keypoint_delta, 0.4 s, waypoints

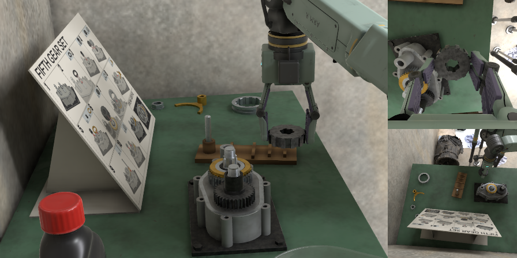R 138 409 940, 0 100 0, 99 0 -11, 63. Base. Camera 527, -2 39 92, 100 5 0

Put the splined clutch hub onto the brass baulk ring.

R411462448509499508488500493 B500500500
